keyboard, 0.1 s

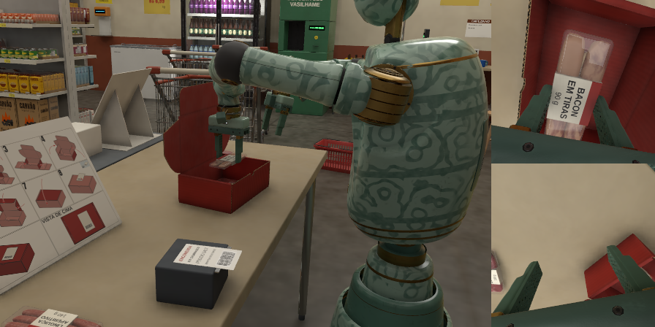R 98 350 1546, -22 97 -11, 46 0 -89, 82. L -40 379 1289, 1 100 -1, -90 1 43, 51. Base. Camera 502, 1 29 96, 100 -2 0

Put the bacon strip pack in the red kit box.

L> a1 f18 w3 x10
